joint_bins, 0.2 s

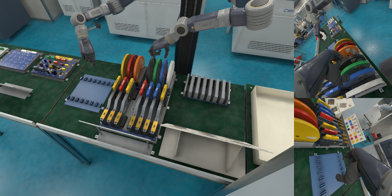R joints 89 59 -71 74 86 -75 -73, 445 -500 1011, 13 -13 -98, 71 71 0, 36, tips 15 12 124, 15 82 125, 6 43 74, -10 40 66, -21 39 59. L joints 14 93 -110 105 86 -33 2, 330 -100 1039, 0 0 -100, -1 100 0, 50, tips 15 -15 124, 24 -80 125, 6 -80 125, -10 -41 66, -22 -39 59. Torso joints 706. Base. Camera 1101 116 1716, -55 -23 -80, -31 95 -7

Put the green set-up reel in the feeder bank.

128 126 127 127 127 129 126 105 128 128 128 128 128 128 128 128 128 128 128 128 128 128 128 148 137 130 147 134 128 122 158 128 128 128 128 128 128 128 128 128 128 129 128 128 128 128 132 128 128 128
